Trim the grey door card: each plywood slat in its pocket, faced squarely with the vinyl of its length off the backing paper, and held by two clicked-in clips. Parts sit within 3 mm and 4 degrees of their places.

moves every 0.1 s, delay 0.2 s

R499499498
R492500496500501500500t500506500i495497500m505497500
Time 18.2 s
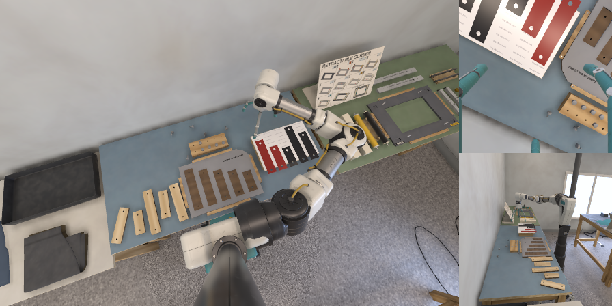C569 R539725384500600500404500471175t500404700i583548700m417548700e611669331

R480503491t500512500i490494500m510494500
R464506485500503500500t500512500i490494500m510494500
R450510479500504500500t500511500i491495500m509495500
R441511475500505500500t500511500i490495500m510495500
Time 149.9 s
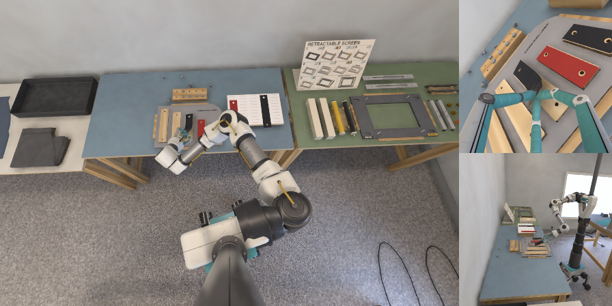C569 R438766387511558580519578440000t500496699i504504699m497503698e505679347

R502508492e502518494
Re501509497
hold
hold
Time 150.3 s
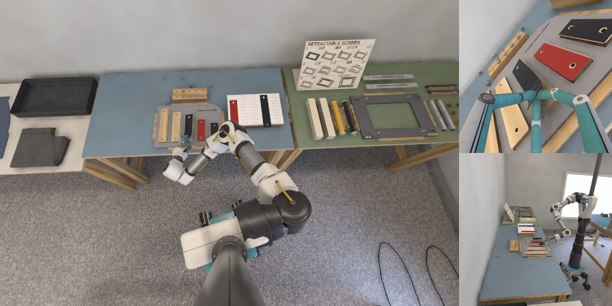C569 R439772384508549587520585450000t500496699i504504699m497503698e506687344

hold
hold
R500499498
R500499496500500501500
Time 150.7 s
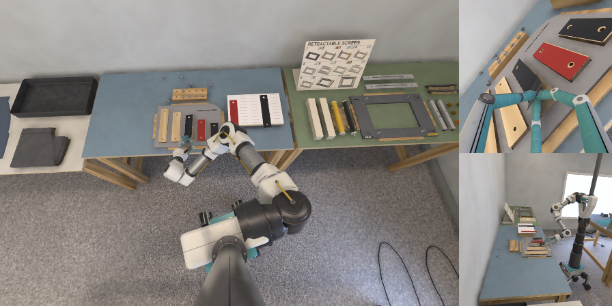C569 R439772383508549587520585451000t500496699i504504699m497503698e506687344

R501499496500500503500
R502500496500500507500
R503501498500500511500
R504502499500500513500
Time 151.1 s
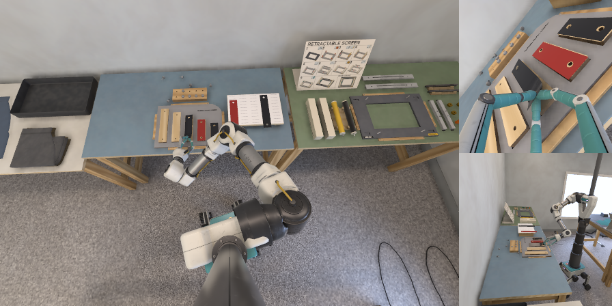C569 R439772383507549587518585451000t500496699i504504699m497503698e507687345

R503502499499500512500e520509505
R502501498499500509500
hold
hold
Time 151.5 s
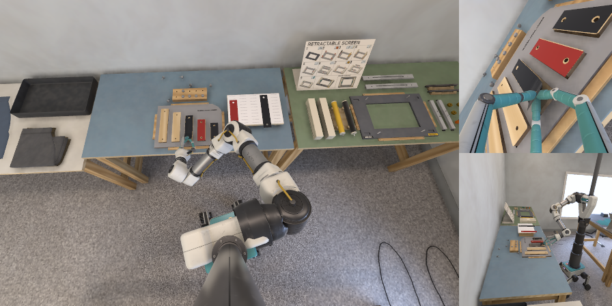C569 R440773383500550587507586450000t500496699i504504699m497503698e513689346

hold
hold
Rt500510496i487492494m512492495
Rt500501500i499500500m500500501
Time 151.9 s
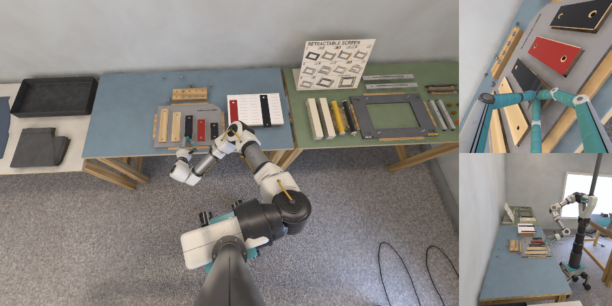C569 R440773382499550586504586450000t500496699i504503699m497503698e514690346

Rt500499500i501500500m499500500
Rt500499500i501500500m499500500
Rt500498500i502501500m499500499
Rt500498499i503501499m498501499
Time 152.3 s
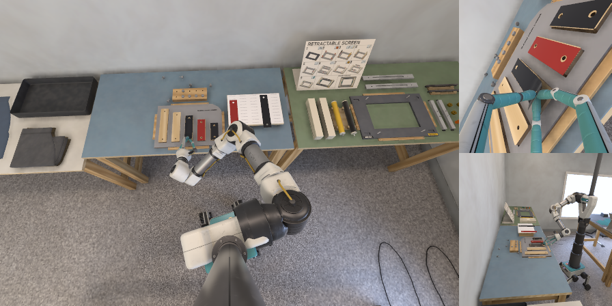C569 R440773382499550586504586450001t500494699i505504700m495505699e514690347

Rt500491500i508504500m493503500
Ri509504500m493503500
Ri509504501m493502501
Ri510503501m494503501
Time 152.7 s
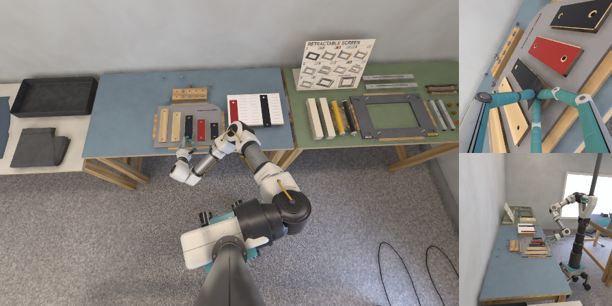C569 R440773382499550586504586450009t500488699i507506699m491506699e514690346

R500499495i506502501m496502501
R500499488i500499500
R500499480i498499500
R499499471
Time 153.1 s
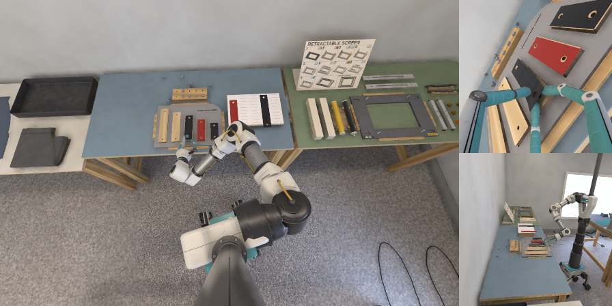C569 R440773382499550587504586450023t500484699i517509700m484508700e514690346

R500499473i499500500m501500500
R500499480i499500500
R501496494499500500500m502499500
R501491508495500502500
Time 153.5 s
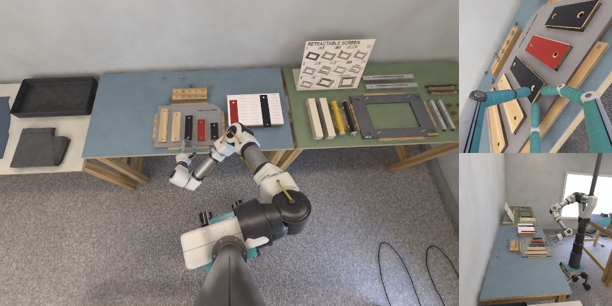C569 R440773374499550586504586450021t500484699i515508699m484509700e512692345

R500489524493500503500
R499492539
R498496548
R497498552e507487508
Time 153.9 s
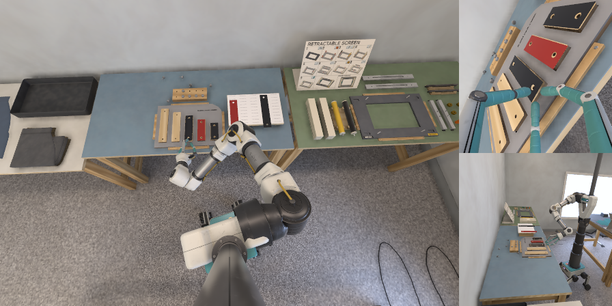C569 R440771378498555584502584445020t500484699i514508699m486508700e517688348

R497502546e504490505
R498508533e503500501
R499511517e505511497
R499509504e506517495
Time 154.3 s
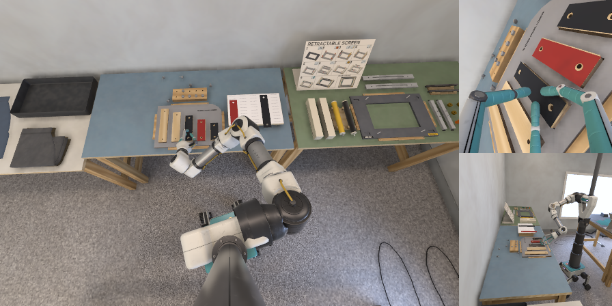C569 R439771394498556583502583444020t500484699i514508699m486508700e518685350

R500504492e506514496
R501502480i501503501
R501501470m500503500
R501500463i501505501m499504500
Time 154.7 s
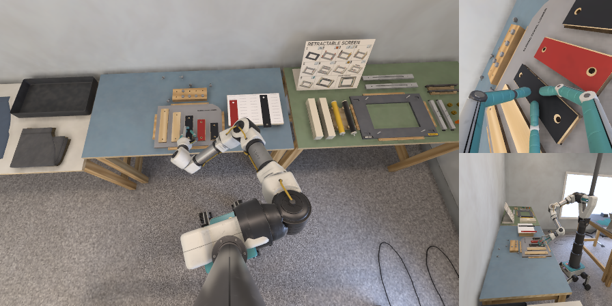C569 R439774395497556583502583444017t500484699i514505699m486505699e520690349

R501500468m499505500
R500501478i501505501m499505501
R500501489i501506501m499505501
Rm499505501
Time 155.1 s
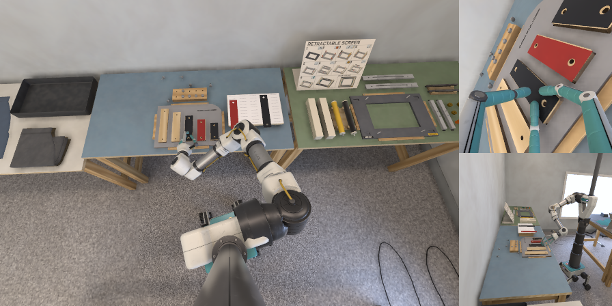C569 R440773386497556583502583444018t500484699i514506699m486506699e520692348

Rm499506501
Ri502507501
R500500496t500498500i503508501m498507501
R500496497i504508501m497507501
R500490497i504508501m497507501
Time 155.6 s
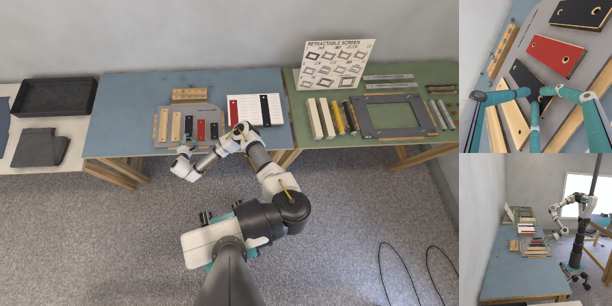C569 R440773385497555583502583445019t500484699i514507699m486507699e519692348

R502477498i504507501m497506501
R507464498m498503501
R521458500499500500500i499497500m500497500e524474517
R535460500i498495499m501495499
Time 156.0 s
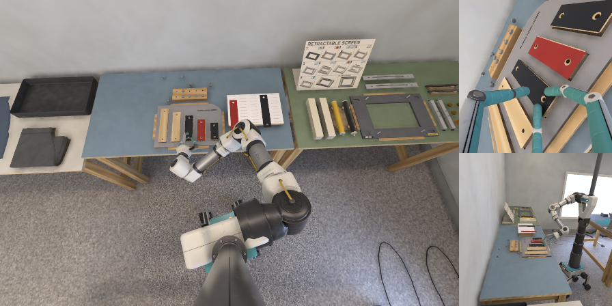C569 R441766384497556583502583444029t500482699i518515700m483514700e522689349

R550472502i498495499
R559485502499500499500
R564494502498501499500
R565498502e560488506
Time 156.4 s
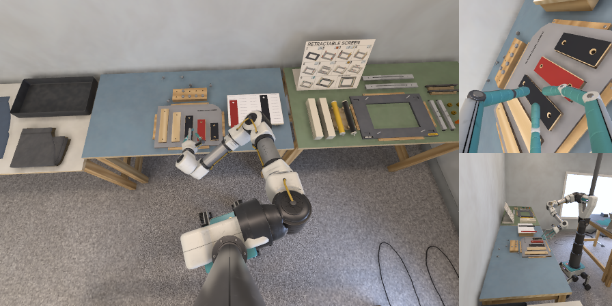C569 R458757385497557582502582443024t500482699i516510699m484509699e536682355

R565498502498501500500e561486503
R565499502e564487499
R565498502498500500500e572497490
R565499501e578506481
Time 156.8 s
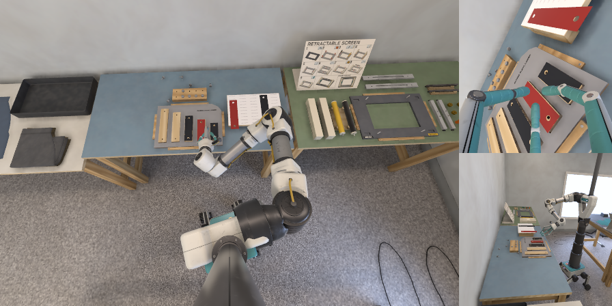C569 R476757386497559581502581441024t500482699i516510699m484509699e556678356

R565499502498500499500e580506475
R563498502e577505470
R557498502499500500500e568501469
R546498501e555497473
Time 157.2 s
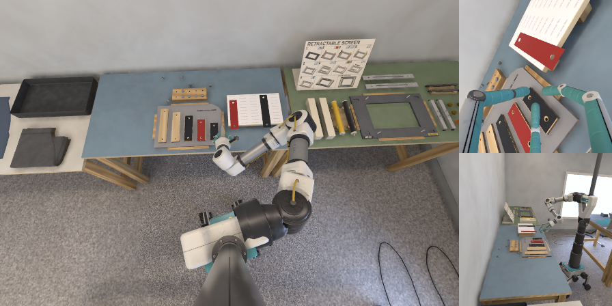C569 R498757387497561579502579439024t500482699i516510699m484509699e581679349

R529498500500500500500
hold
R504499499
hold
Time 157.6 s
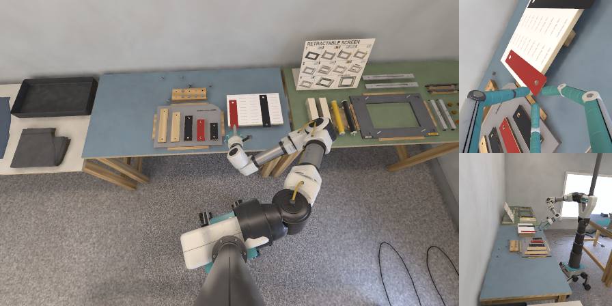C569 R509757387497562579502579439024t500482699i516510699m484509699e593678342

hold
R499499499
R499503500503500500500
R499509501507500500500
R500517502513500500500e496529491
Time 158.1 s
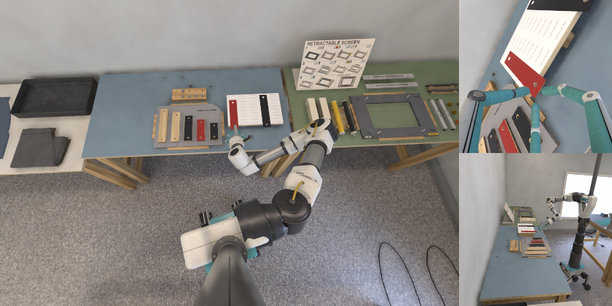C569 R510758387497560580502580440024t500482699i516510699m484509699e594679342

R500525503518500501500e492539488
R500527505519500501500
R499523510517500501500
R498516515512499501500
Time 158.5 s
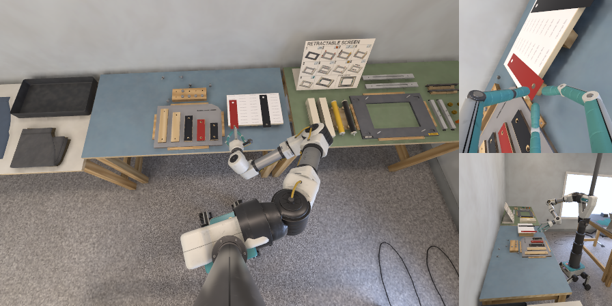C569 R510764389497547588502588453024t500482699i516510699m484509699e590689340

R498509517
R499503514
hold
hold
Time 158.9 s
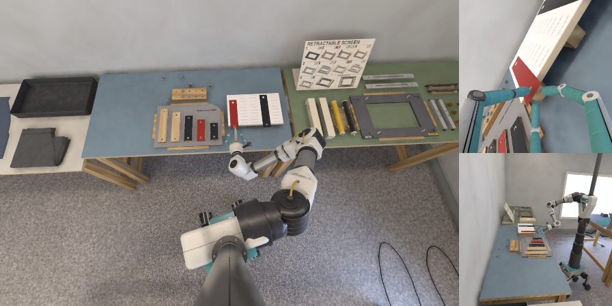C569 R510768395496538593501593462024t500482699i516510699m484509699e587693339

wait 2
Rt500502500i498499500m502499500
R499498499t500504500i497498500m504498500
R499497499t500504500i497498500
Rt500504500i497498500m504498500
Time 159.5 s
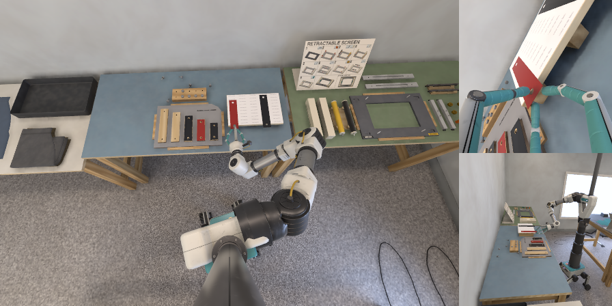C569 R510768396496538593501593462022t500483699i515509699m485509699e588693339

R500496499t500504500i497498500m504498500
Rt500504500i497498500
R500496499t500504500i497498500m504498500
R499497499t500504500i497498500m503498500
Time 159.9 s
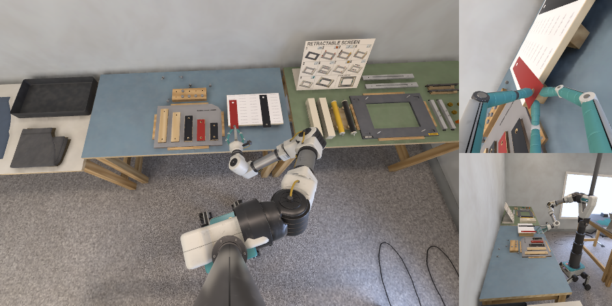C569 R510767396496538593501593462011t500489699i511507699m490506699e588692339

Rt500504500i497498500m503498500
R499496500t500504500i496498500m504498500
R499486508495501499500t500499500i496498500
R499473517490501499500i496497500m504497500
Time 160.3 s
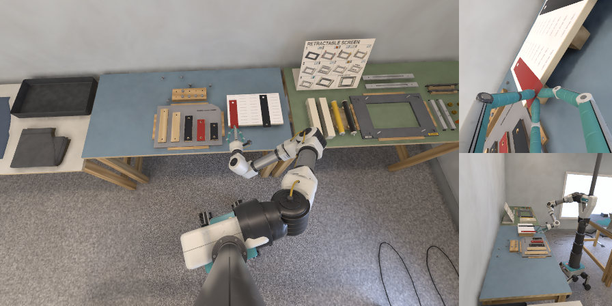C569 R510766396496538593501593462004t500493700i508505699m493505699e588692340

R499463524486501499500i496497500m504497500e517460508
R499460527484500499500t500507498i495497498m505497498
R499457528484500499500t500518494i486491493m515489493
R500459529484500499500t500527489i477486487m523484487
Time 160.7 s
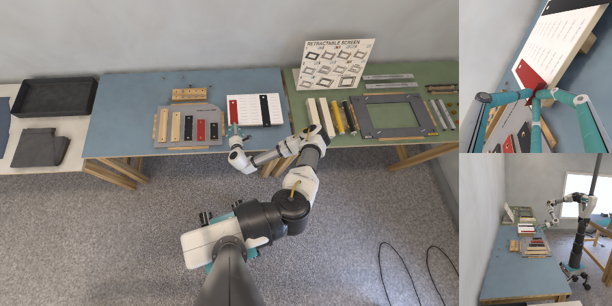C569 R509759401497548588502588452006t500486701i505504700m495506700e592682342

R498459530486500500500t500521491i477486487m526485486
R498460531487500500500
R498460533489500500500
R497461535489500499500
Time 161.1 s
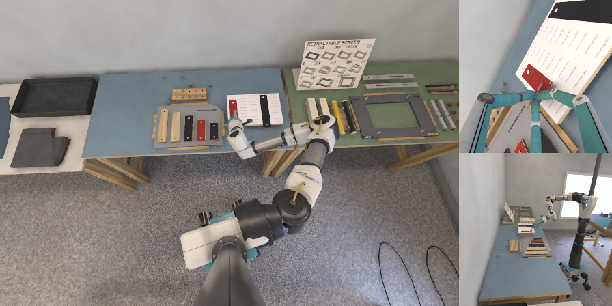C569 R509747410497562578503578438000t500495698i503503698m495503699e596670343

R497461535490500499500
R497461535490500499500
R497462535490500499500e491469508
R497461535490500500500
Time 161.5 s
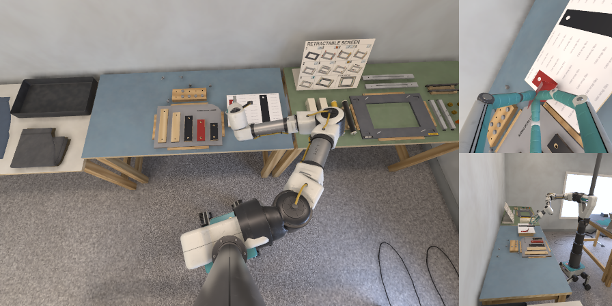C569 R509736422498571570503570429000t500495698i503503698m495503699e594660346

R496461535490500500500
R497462533490500500500
R498465524
R496468514496500500500
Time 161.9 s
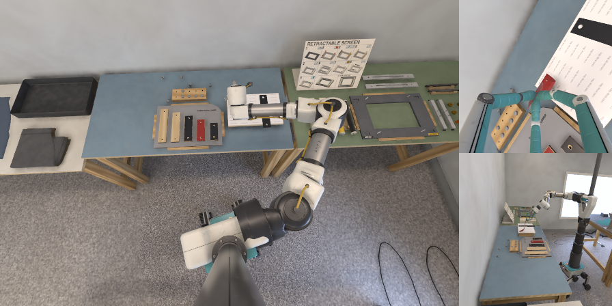C569 R508724433498579561503561421000t500495698i503503698m495503699e590651349

R487474505
R474480500
R455488497499500499500
R440494496e452495518
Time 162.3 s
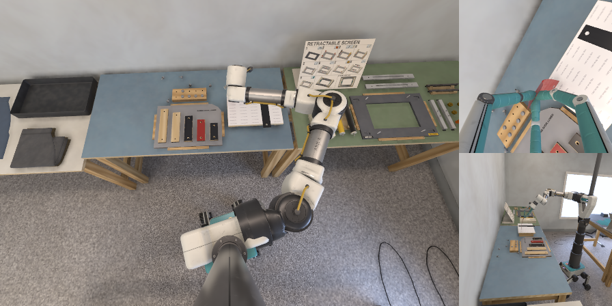C569 R506714438498582557503557418000t500495698i503503698m495503699e585646351

R430497495e441495519
R426498494499500500500
R426498494
R427498494
